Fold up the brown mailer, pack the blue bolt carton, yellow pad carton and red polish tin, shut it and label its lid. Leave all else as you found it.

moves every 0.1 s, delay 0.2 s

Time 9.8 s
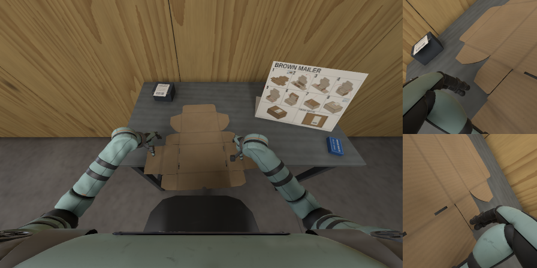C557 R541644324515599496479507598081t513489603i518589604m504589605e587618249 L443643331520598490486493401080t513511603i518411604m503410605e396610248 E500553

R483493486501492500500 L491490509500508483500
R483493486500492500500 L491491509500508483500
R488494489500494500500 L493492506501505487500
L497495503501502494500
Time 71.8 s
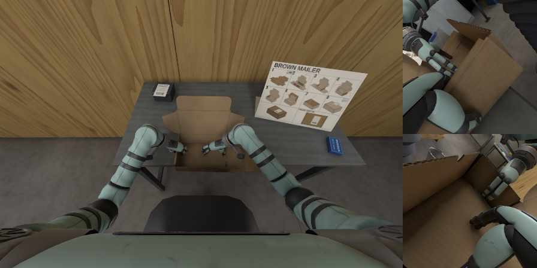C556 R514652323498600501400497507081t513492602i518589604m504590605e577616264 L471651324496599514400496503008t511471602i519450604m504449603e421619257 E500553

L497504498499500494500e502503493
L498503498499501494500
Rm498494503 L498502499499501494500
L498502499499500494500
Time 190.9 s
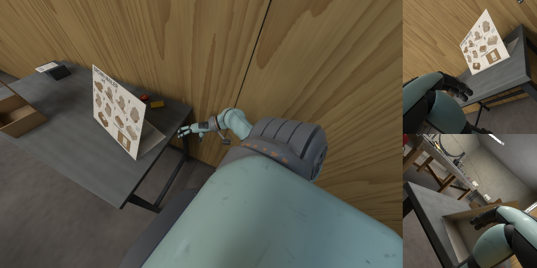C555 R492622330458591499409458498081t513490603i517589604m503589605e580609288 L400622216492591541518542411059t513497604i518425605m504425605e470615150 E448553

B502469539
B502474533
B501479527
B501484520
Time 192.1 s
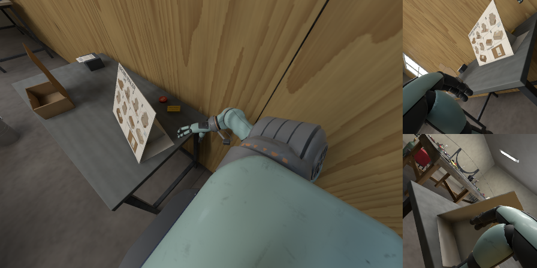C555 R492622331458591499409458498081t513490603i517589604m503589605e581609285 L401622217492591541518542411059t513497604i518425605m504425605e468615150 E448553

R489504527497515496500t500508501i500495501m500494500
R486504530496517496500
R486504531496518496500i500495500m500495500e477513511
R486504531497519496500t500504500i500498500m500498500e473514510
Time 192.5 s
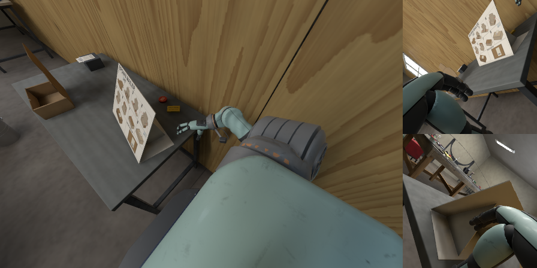C555 R489624338461592502409461512076t513496604i517585605m503585605e576612289 L400622217492591541518542411059t513497604i518425605m504425605e468615150 E448553

R487504531497519496500t500510501i500494501m500496500e473512511
R487504531497519496500t500499500i500499500m500499500e472511513
R487503531497518495500e470510513
R487504531497518495500
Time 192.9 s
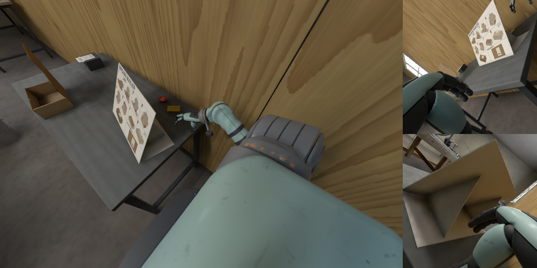C555 R484626352468595506414468539065t513503605i517580606m503581605e565617294 L401622217492591541518542411059t513497604i518425605m504425605e468615149 E448553

R487504531497518496500t500498500
R487504531497519496500
R487504531496519495500
R486503531496518495500
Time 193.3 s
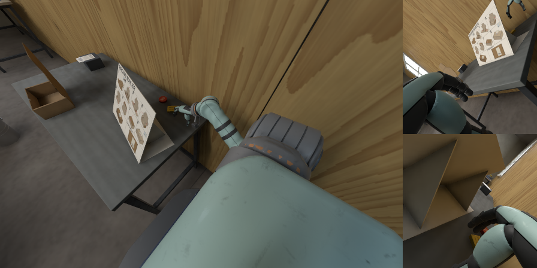C555 R478629366476597508426477563070t513498605i517581605m503581605e551620301 L401622216492591541518542411059t513497604i518425605m504425605e468615149 E448553

R486503531497518495500
R487504531497519495500
R487504531497519496500
R487503531497518496500
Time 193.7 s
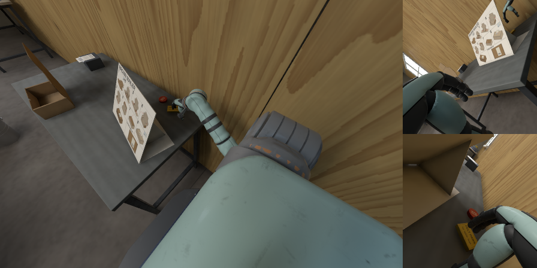C555 R473631380485599507445486582070t513498605i517581605m503581605e535620308 L401622216492591541518542411059t513497604i518425605m504425605e468615149 E448553

R487503531497518495500
R487503532497518495500
R487503532498518495500
R488503531498518496500
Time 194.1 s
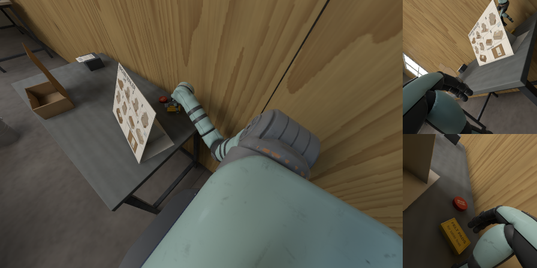C555 R467634394493600503469495595070t513498605i517581605m503581605e520614317 L401622216492591541518542411059t513497604i518425605m504425605e468615149 E448553

R489503529497517496500
R493501518499511497500
hold
hold
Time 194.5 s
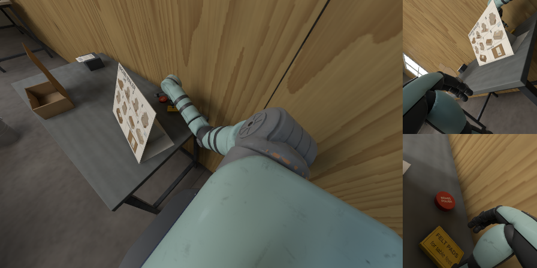C555 R463636406500600499493501600070t513498605i517581605m503581605e508605325 L401622216492591541518542411059t513497604i518425605m504425605e468615149 E448553

hold
hold
hold
R500512500
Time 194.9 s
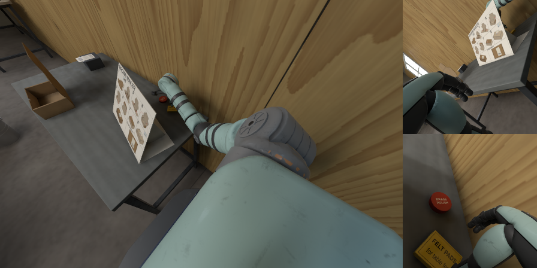C555 R462636407500600500494500600070t513498605i517581605m503581605e508605325 L401622216492591541518542411059t513497604i518425605m504425605e468615149 E448553

R500525500
R500525500500501501500
R500519499
R501515499500500500500
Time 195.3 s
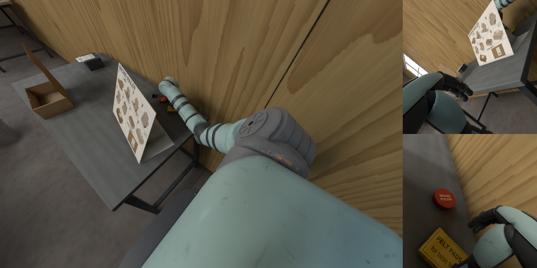C555 R462643407500600500495500600070t513498605i517581605m503581605e509606325 L401622216492591541518542411059t513497604i518425605m504425605e468615149 E448553

R501513499
R501512499
R500511499
hold
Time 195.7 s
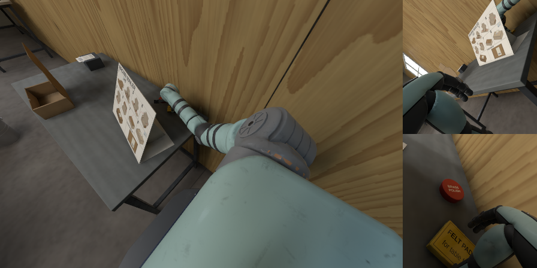C555 R462651407500600500495500600070t513498605i517581605m503581605e510606325 L401622216492591541518542411059t513497604i518425605m504425605e468615149 E448553

R501500500
Rt500501500i500498500m500497500
Rt500504500i500495500m500494500
hold
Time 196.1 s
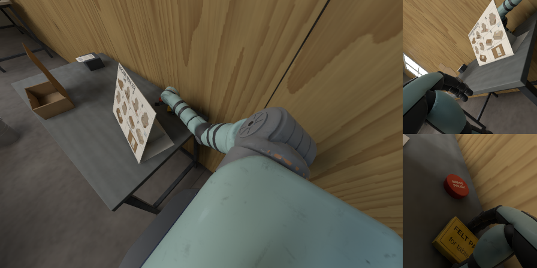C555 R462653407500600500495500600069t513498605i517580605m503581605e510606325 L401622216492591541518542411059t513497604i518425605m504425605e468615149 E448553

Rt500503500i500496500m500495501
Rt500503500i500495500m500495501
Rt500503500m500495500
Rt500503500i500495500m500495500
Rt500503500i500495500m500495500
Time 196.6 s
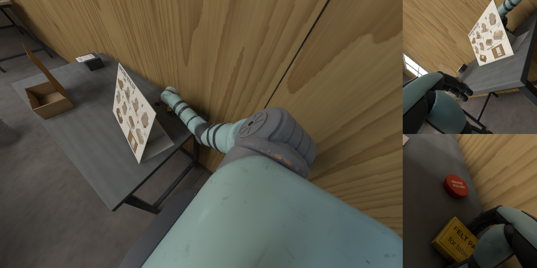C555 R462653407500600500495500600058t513503605i517573605m504574606e510606325 L401622216492591541518542411059t513497604i518425605m504425605e468615149 E448553

Rt500503500i500495500m500495500
Rt500503500i500495500m500495500
Rt500503500i500495500m500495500
Rt500498500i501500500m500495500
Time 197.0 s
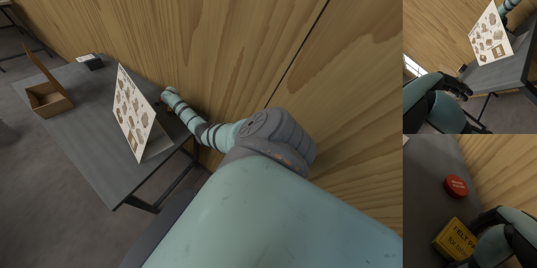C555 R462653407500600500495500600050t513506605i517568605m504569605e510606325 L401622216492591541518542411059t513497604i518425605m504425605e468615149 E448553

Rm500498500
Rt500508499i500495499
Rt500518498i499490498m500497499
Rt501522497i499486497m500493498
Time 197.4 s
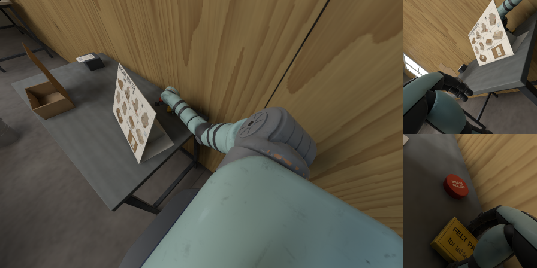C555 R462653407500600500495500600046t513508604i518565605m504566605e510606325 L401622216492591541518542411059t513497604i518425605m504425605e468615149 E448553

Ri500487498
Rt501521497i500485497m500490498
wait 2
R500485499
R500471498
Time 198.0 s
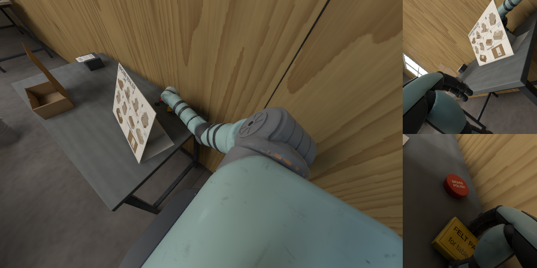C555 R462653407500600500495500600044t513508604i518564605m503565605e510606325 L401622216492591541518542411059t513497604i518425605m504425605e468615149 E448553

R501464495499498500500
R502465491498495501500
R502478482495490501500
R502493474492486501500
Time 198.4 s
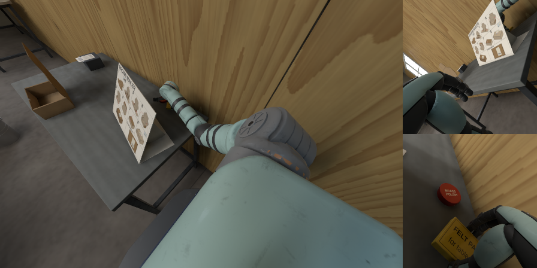C555 R462641406500600499493501600044t513508604i518564605m503565605e509607324 L401622216492591541518542411059t513497604i518425605m504425605e468615149 E448553

R503499471492484502500
R505500469492483502500
R506498469493482503500
R506495469494482504500e515511488
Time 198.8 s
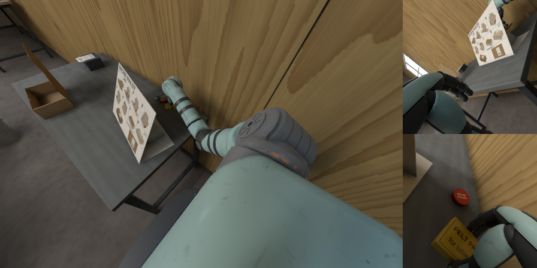C555 R463638394498599489472510595044t513508604i518564605m503565605e512612318 L401622216492591541518542411059t513497604i518425605m504425605e468615149 E448553

R507494469495482505500e523510493
R508494469495482506500e524509493
R510493469496482506500
R511491469498482507500
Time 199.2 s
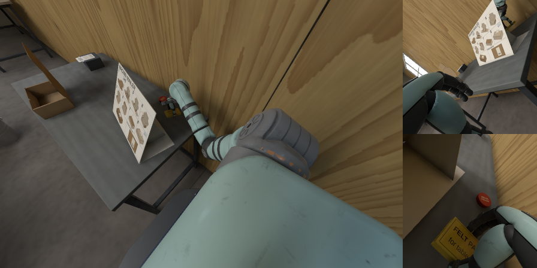C555 R465636380496598481446514583044t513508604i518564605m503565605e521616313 L401622216492591541518542411059t513497604i518425605m504425605e468615149 E448553

R512491469499483507500
R513491470499483508500
R514490471500483509500e531504491
R515491471501483509500e536503492
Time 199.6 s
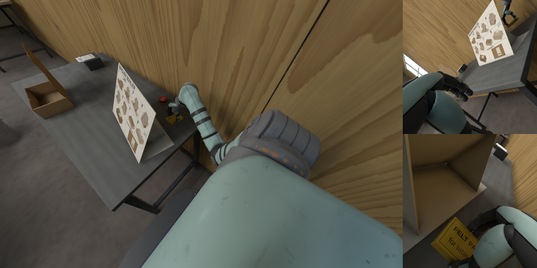C555 R470633367492597478425509566044t513508604i518564605m503565605e529620306 L401622216492591541518542411059t513497604i518425605m504425605e468615149 E448553

R515491471503484509500
R516491472505485510500
R516491473505485510500
R517492474506486510500
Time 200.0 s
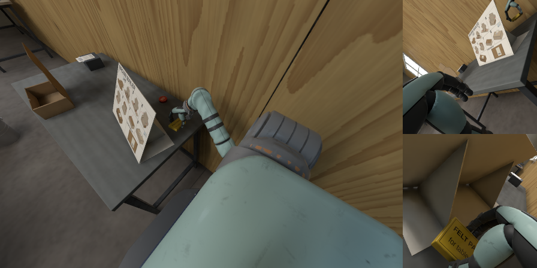C555 R476629354484597480411495546044t513508604i518564605m503565605e542622300 L401622216492591541518542411059t513497604i518425605m504425605e468615149 E448553

R517492474508486510500e528499477
R517493474509487510500e529497477
R517493475509487510500e527496475
R517492475510488510500e529494476
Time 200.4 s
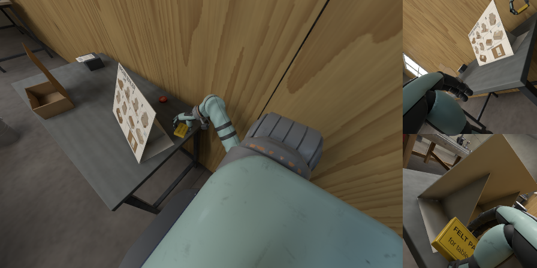C555 R483626343473596488406477524044t513508604i518564605m503565605e554622290 L401622217492591541518542411059t513497604i518425605m504425605e468615149 E448553

R516492475511489510500e529491474
R515493477510490509500e528490477
R509495487506494506500e518492487
R503498496
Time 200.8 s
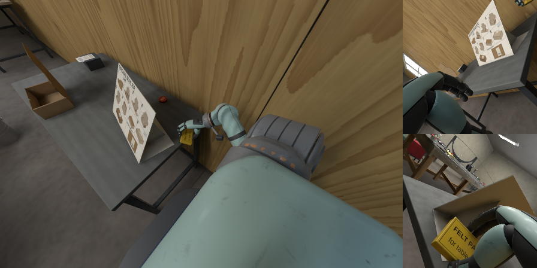C555 R490623332461592498408461503044t513508604i518564605m503565605e566618278 L401622217492591541518542411059t513497604i518425605m504425605e468615149 E448553

hold
R500500501499499500500
R500499500
hold
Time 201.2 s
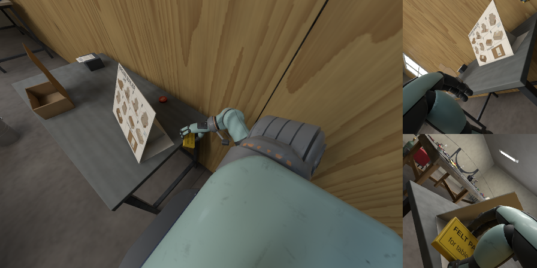C555 R491622330458591499409458498044t513508604i518564605m503565605e567618278 L401622217492591541518542411059t513497604i518425605m504425605e468615149 E448553

hold
B500505500
B501513499
B501522498
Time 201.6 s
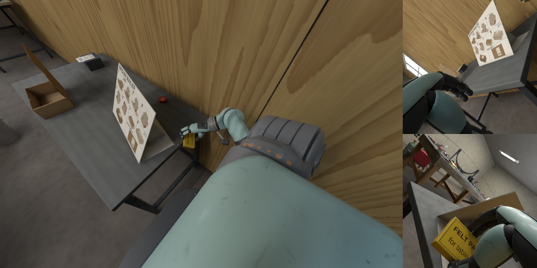C555 R491622330457590499410457498044t513508604i518564605m503565605e567617277 L400622216492591541518542411059t513497604i518425605m504425605e467615149 E448553

B501531497
B502539496
B503546496
B503552495
